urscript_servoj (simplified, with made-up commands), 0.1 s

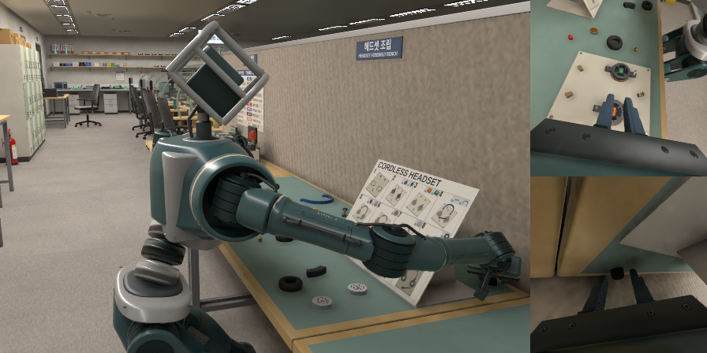R joints 73 38 -78 51 -62 42 -53, 706 -246 20, 56 56 -62, -71 71 0, 39. L joints 77 104 -83 89 -43 96 -103, 283 482 107, 1 -71 -71, -100 -2 0, 18. Torso joints 272. Base. Camera -191 -1155 517, 30 93 -21, 95 -31 0
right: servoj([1.2674, 0.6615, -1.3648, 0.8819, -1.0745, 0.7407, -0.9303])
right: rq_move(165)
left: servoj([1.3507, 1.8155, -1.4547, 1.5579, -0.7515, 1.6698, -1.8062])
left: rq_move(214)
set_torso([0.272])
set_base([0.000, 0.000, 0.0000])

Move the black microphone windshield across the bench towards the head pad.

right: servoj([1.2639, 0.6572, -1.3636, 0.8769, -1.0739, 0.7388, -0.9344])
